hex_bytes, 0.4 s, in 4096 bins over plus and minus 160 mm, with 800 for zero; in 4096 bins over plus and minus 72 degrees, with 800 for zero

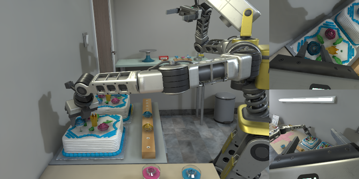R 206 -16 1121, -84 9 -53, -54 -27 80, 110. L -240 371 773, -33 84 43, 80 0 60, 43. Base. Camera 1344, -2 31 95, 100 5 0

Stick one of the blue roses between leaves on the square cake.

8008008008008008000007B27FF86F800800800A28800800800
